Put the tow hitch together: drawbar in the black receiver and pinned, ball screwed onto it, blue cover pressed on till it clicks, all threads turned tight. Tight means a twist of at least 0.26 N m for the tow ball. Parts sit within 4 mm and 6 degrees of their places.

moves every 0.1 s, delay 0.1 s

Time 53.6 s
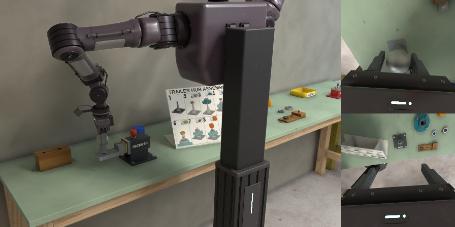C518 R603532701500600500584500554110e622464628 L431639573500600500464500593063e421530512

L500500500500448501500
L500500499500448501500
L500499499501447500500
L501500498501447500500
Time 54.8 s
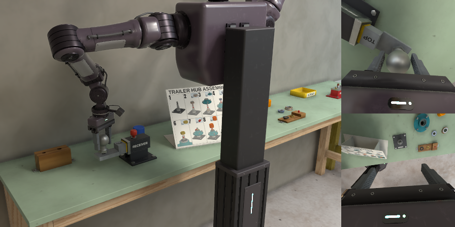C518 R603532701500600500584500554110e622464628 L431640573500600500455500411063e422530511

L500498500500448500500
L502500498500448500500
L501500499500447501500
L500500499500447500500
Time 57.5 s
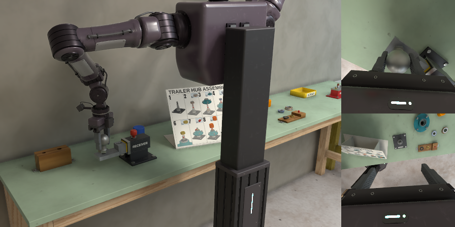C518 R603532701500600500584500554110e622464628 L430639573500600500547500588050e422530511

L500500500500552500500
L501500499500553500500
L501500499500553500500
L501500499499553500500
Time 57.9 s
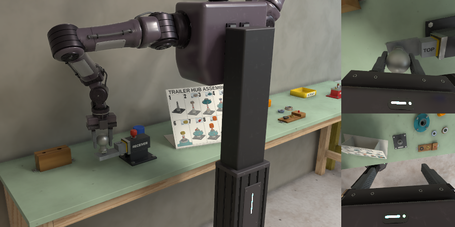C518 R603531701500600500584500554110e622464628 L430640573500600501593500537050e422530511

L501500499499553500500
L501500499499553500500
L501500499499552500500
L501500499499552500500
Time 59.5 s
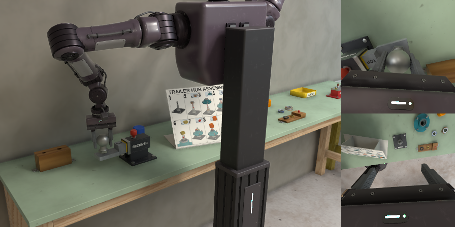C518 R603531701500600500584500554110e622464628 L431640573502600501404502473050e422530511

L500500499499552502500
L500500499500553502500
L500500499500553502500
L500500499500553502500
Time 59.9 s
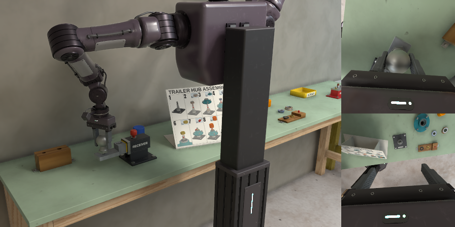C518 R603531701500600500584500554110e622464628 L431640573502600500414501550050e422530511

L500500499501549501513e498498503
L500500500501533501500
L500500500501515501500
L500500499500505501500
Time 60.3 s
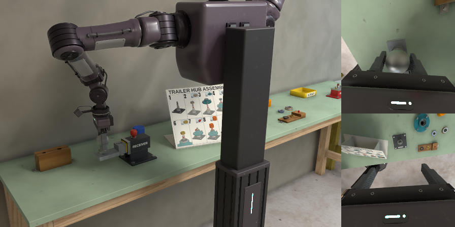C518 R603532701500600500584500554110e622464628 L430640574501600500465500594056e421529512

L500499499
hold
hold
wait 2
L501500499500478500500
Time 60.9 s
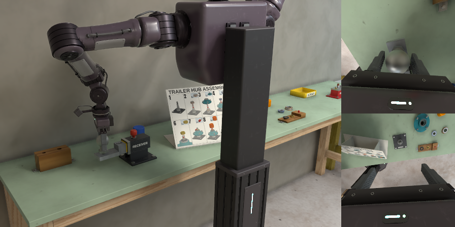C518 R603532701500600500584500554110e622464628 L430640573500600500469500595063e421530512

L501500499500455500500
L500499499500448500500
L500499499501447500500
L500500499501447500500
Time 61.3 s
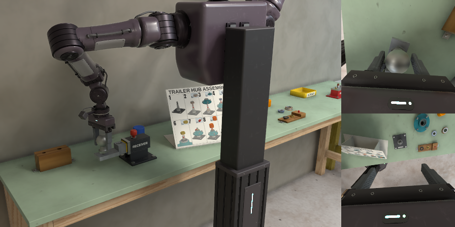C518 R603531701500600500584500554110e622464628 L430640573500600500418500558063e421530512

L501500499500448500500
L501500499500447500500
L500499500500447500500
L500499499500447500500
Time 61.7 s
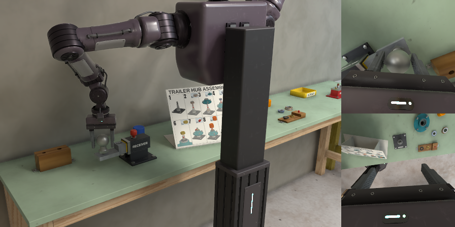C518 R603531701500600500584500554110e622464628 L430640573500600500402500481063e422530511

L501499499500448500500
L501500499500448500500
L500500499500447500500
L501500499500447500500
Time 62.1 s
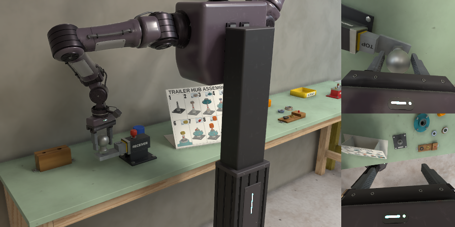C518 R603531701500600500584500554110e622464628 L430640573500600500446500416063e422530511

L501499499500447500500
L500499499500447500500e498499503
L500500499500447500500
L500499500500448501500
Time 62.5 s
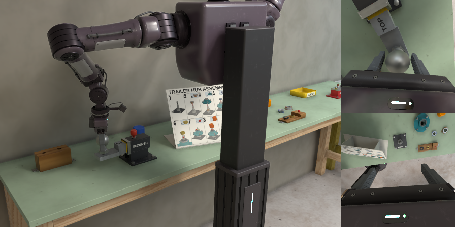C518 R603532701500600500584500554110e622464628 L430640573500600500524500403063e422530511

L501500499499448500500
L501500499500447500500
L501499499500447500500
L501499499500448500500
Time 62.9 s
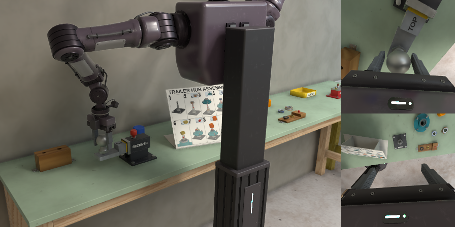C518 R603532701500600500584500554110e622464628 L430640573500600500587500450063e422530511

L500500500500447500500
L500500499500447500500
L500499499500448500500
L501499499500448500500
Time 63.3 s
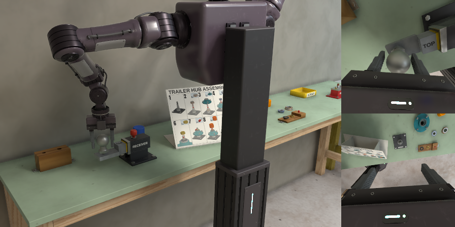C518 R603531701500600500584500554110e622464628 L430640573500600500598500518063e422530511

L501500499500447500500
L500500499500447500500
L500500499500450500460
L500499500500466501460
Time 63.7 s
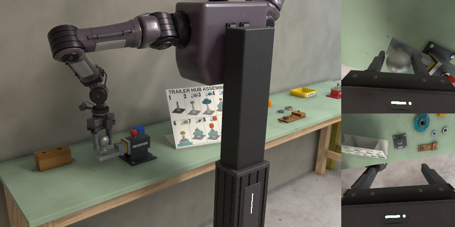C518 R603531701500600500584500554110e622464628 L430640573500600500547500588063e422531511

L501499499500485500460
L501500499500495500500
hold
L501499499500500500460
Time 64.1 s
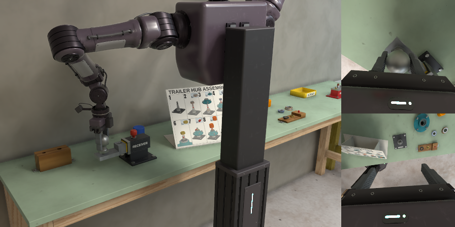C518 R603531701500600500584500554110e622464628 L430640573500600500525500597050e422531511

L501499499500501500490
L501499499500500500490
L501499499500500500490
hold
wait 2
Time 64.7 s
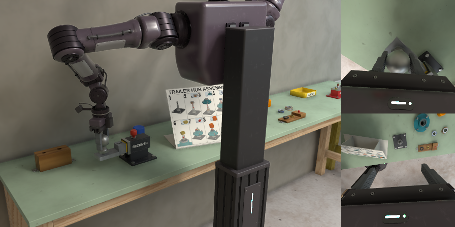C518 R603531701500600500584500554110e622464628 L430640573500600500525500597050e422531511

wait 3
L501499499500522500500
L501499499500545500500
L501499499500552500500
L501499498500553500500
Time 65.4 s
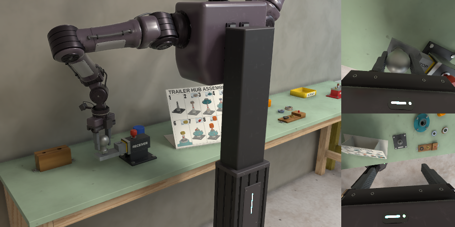C518 R603531701500600500584500554110e622464628 L430640573500600500556500583050e422531511

L501499498500553500500
L501499498499553500500
L500499498499552500500
L500499498499552500500
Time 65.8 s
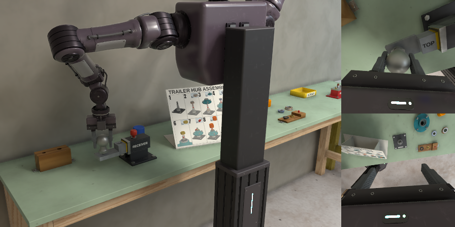C518 R603531701500600500584500554110e622464628 L430640573500600501600500507050e422531510

L500499498499553500500
L500499498499553500500
L500499498499553500500
L500499498499552500500
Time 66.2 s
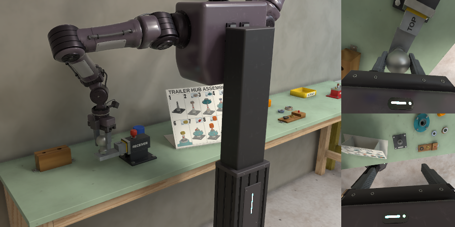C518 R603532701500600500584500554110e622464628 L431640573500600501574501433050e422531510

L500499498498553500500
L500499498498553500500
L500499498498553500500
L500499498499553501500
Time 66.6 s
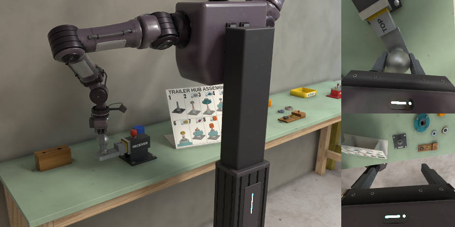C518 R603531701500600500584500554110e622464628 L431640573500600501512501401050e422531510

L499499498499553501500
L500499498498552501500
L500499498498553501500e496501507
L500500498498553501500
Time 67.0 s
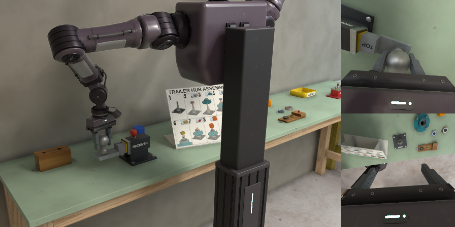C518 R603531701500600500584500554110e622464628 L430640573501600501429502429050e422531510

L500500499499552502500
L500500498499553502500
L500499499499553502500
L500499499500553502500
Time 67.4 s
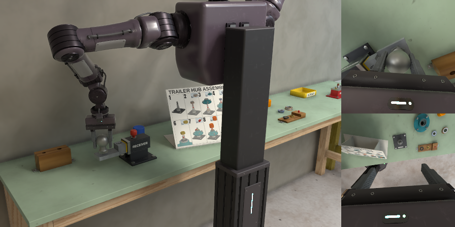C518 R603531701500600500584500554110e622464628 L430640573502600500400502503050e422530510

L500500499500552502500
L500499499500552502500
L501499500500553502500
L501499500501550501513
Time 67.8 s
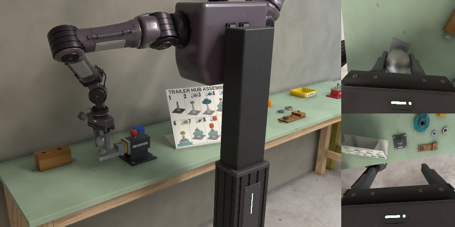C518 R603531701500600500584500554110e622464628 L430640573501600500425501566050e422531511

L501499500501533501500
L501499500501515501500
L501499499501505501500
hold
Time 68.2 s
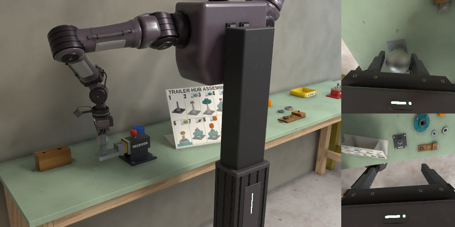C518 R603531701500600500584500554110e622464628 L430640573500600500468500595063e422531511

L501500499500500500500
hold
hold
L500499499
hold
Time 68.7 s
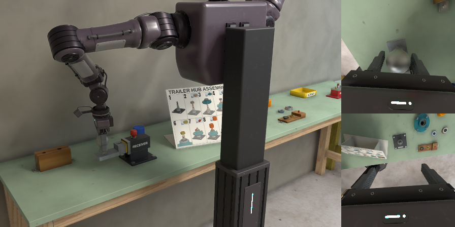C518 R603532701500600500584500554110e622464628 L430640573500600500469500595063e422531511

hold
hold
L500500499500477500500
L500500499500455500500
L501499500500448500500
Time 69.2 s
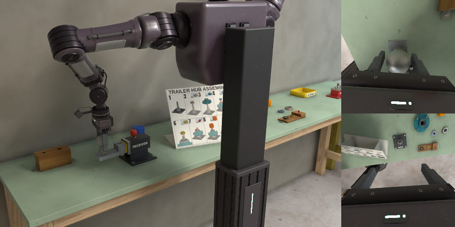C518 R603531701500600500584500554110e622464628 L430640573500600500447500585063e422531511

L501499500500448500500
L501500499500447500500
L500500499500447500500
L500499499500447500500e498499504
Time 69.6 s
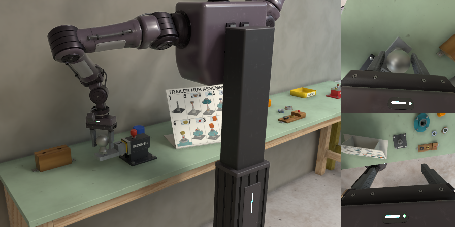C518 R603532701500600500584500554110e622464628 L430640573500600500402500521063e422531511

L500499499500447501500
L500499500500447501500
L502500498500448500500
L501500500500448500500
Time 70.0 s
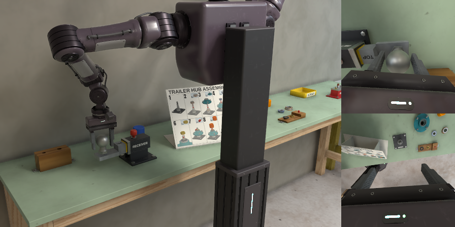C518 R603532701500600500584500554110e622464628 L430640573500600500417500444063e422531511

L500500499500447500500
L500499499500447500500
L501499499500447500500
L501500499500448500500
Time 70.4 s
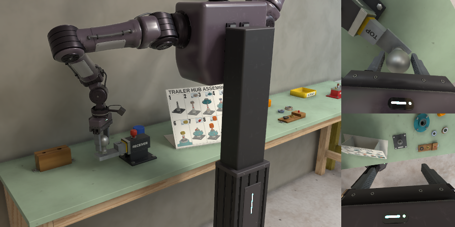C518 R603531701500600500584500554110e622464628 L430640573500600500484500401063e422531511

L500500500500448501500
L500500499500447500500
L501499500500447500500
L500499499500447500500
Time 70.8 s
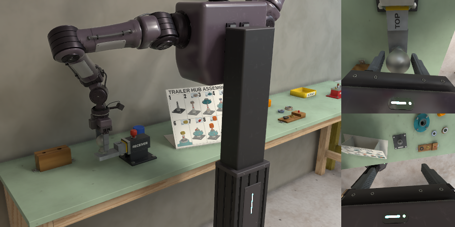C518 R603532701500600500584500554110e622464628 L430640573500600500560500420063e422531511

L501500499500447500500
L500500500500448500500
L501500499500448500500
L501499499500447500500
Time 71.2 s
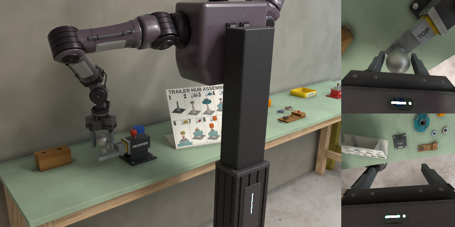C518 R603531701500600500584500554110e622464628 L430641573500600500599500488063e422531511

L500499499500447500500
L500500499500447500500e498499503
L500499500500447500500
L500499500500447500500
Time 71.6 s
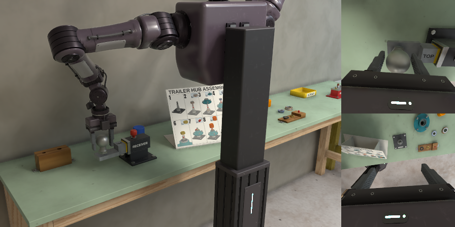C518 R603531701500600500584500554110e622464628 L430640573500600500577500564063e422531511

L502500498500451500460
L501499499500467500460
L500500499500485500460
L500500499500495500500
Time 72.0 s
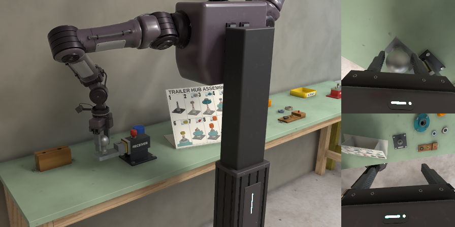C518 R603532701500600500584500554110e622464628 L430640573500600500528500596063e422531511

hold
L501499500500500500460
L501499500500500500490
L501499500500500500490
L501499500500500500490
hold
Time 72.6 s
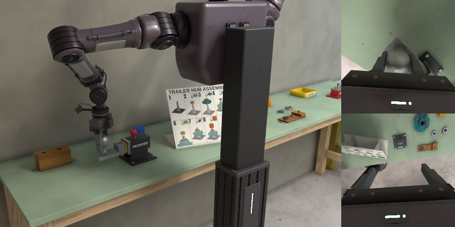C518 R603531701500600500584500554110e622464628 L430640573500600500525500597050e422531511

hold
L501499500500523500500
L501499500500545500500
L501499499500552500500
L501499499500553500500
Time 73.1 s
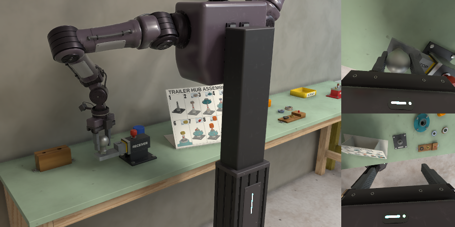C518 R603531701500600500584500554110e622464628 L430640573500600500563500577050e422531511

L501499499500553500500
L501499499500553500500
L501499499499553500500
L501499499499553500500
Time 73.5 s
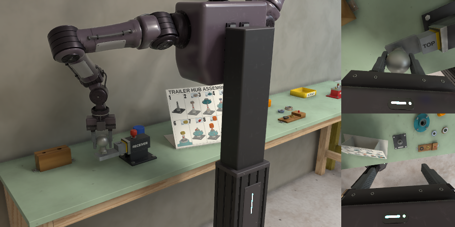C518 R603531701500600500584500554110e622464628 L430641573500600501600500507050e422531510

L501499499499553500500
L501499499499552500500
L501499499499552500500
L501499499499553500500e496498505
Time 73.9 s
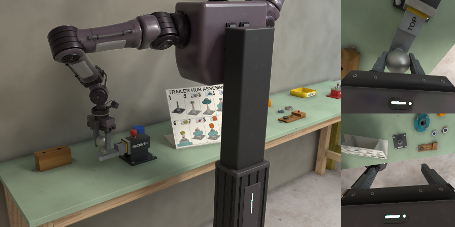C518 R603531701500600500584500554110e622464628 L430641573500600501574501433050e422531510

L501499499499553500500
L501499499499553500500
L501499499499553500500
L501499499498553501500
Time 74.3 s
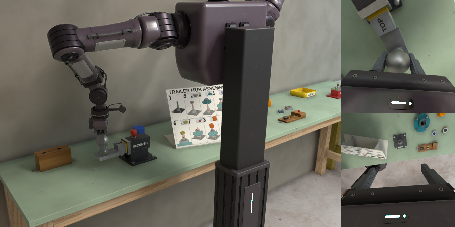C518 R603531701500600500584500554110e622464628 L430641573500600502502502400050e422530510

L501499499498553501500
L501500499499553501500
L501500499499553501500
L501500499499552501500
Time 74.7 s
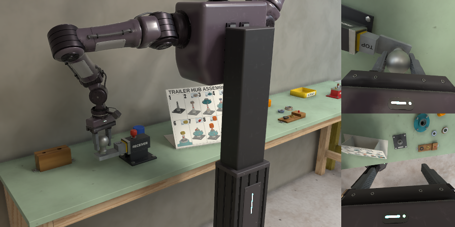C518 R603531701500600500584500554110e622464628 L430641573501600501437502423050e422530510

L501500499499552501500
L501500499499553502500
L501499499499553502500
L501500499499553502500
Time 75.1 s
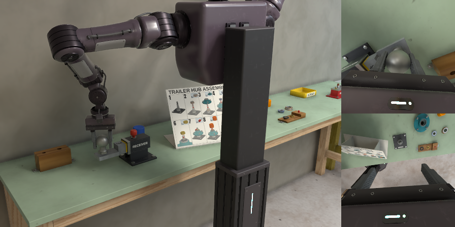C518 R603531701500600500584500554110e622464628 L430641573501600501400502492050e422531511

L500500499500553502500
L501500499500552502500
L501499499500552502500
L501499499500550501513
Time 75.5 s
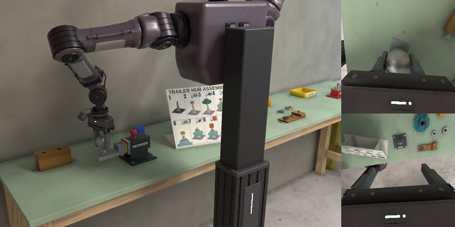C518 R603531701500600500584500554110e622464628 L430641573501600500432501574050e422531511

L501499499500534501500
L501499499500515501500
L501499500500505501500
hold
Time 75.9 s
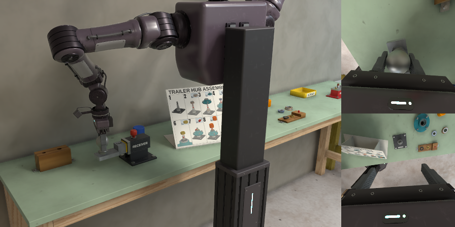C518 R603531701500600500584500554110e622464628 L430641573501600500469500595052e422531511

hold
hold
L500500499
hold
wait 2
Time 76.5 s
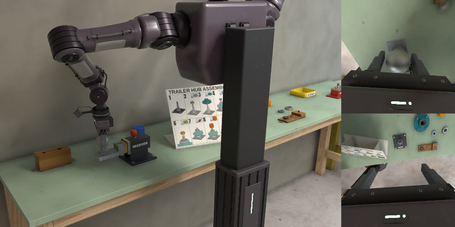C518 R603532701500600500584500554110e622464628 L430641573500600500469500595063e422531511

L500499499500477500500
L500499499500455500500
L501500499500448500500
L501500499500448500500
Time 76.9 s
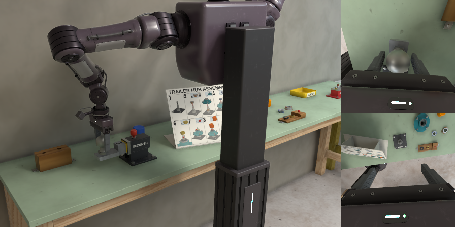C518 R603532701500600500584500554110e622464628 L430641573500600500432500573063e422531511

L500499499500447501500
L500499499500447501500e498498501
L501500499501447500500
L500499500501447500500
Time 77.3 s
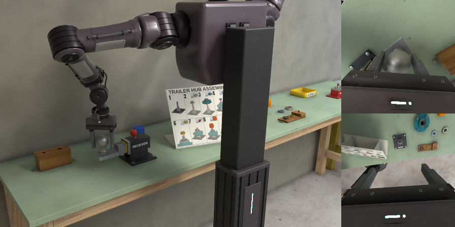C518 R603531701500600500584500554110e622464628 L430641573500600500400500501063e422531511

L501500499500448500500
L501500499500448500500
L500499499500447500500
L500499499500447500500
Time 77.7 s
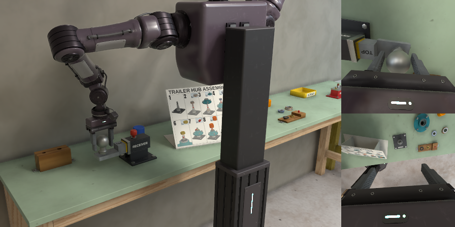C518 R603532701500600500584500554110e622464628 L430641573500600500423500436063e422531511

L501500499500447500500
L501500499500447500500
L500499500500448500500
L500499499500448500500
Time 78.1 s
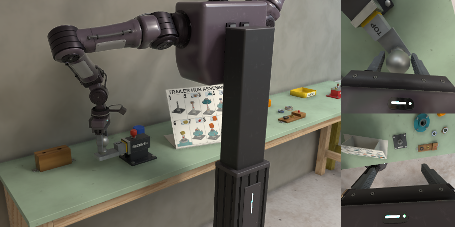C518 R603531701500600500584500554110e622464628 L430641573500600500504500400063e422531511

L501500499500447500500
L501500499500447500500
L501499499500447500500
L500499499500447500500
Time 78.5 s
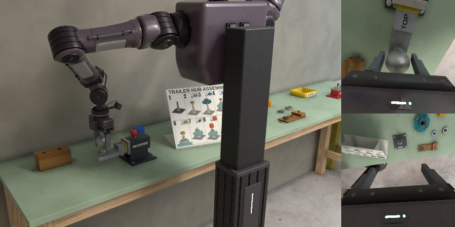C518 R603532701500600500584500554110e622464628 L430641573500600500575500433063e422531510

L500500499500447500500e498500504
L500500500500448500500
L500499500500448500500
L501500498500447500500
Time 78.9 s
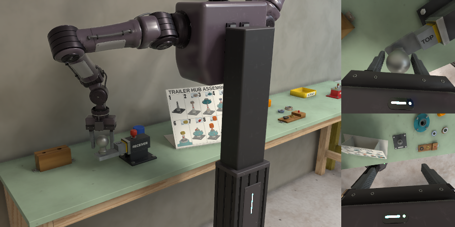C518 R603532701500600500584500554110e622464628 L430641573500600500600500498063e422531511

L501499499500447500500
L501499499500448500500
L501500499500448500500
L500500500500450500460
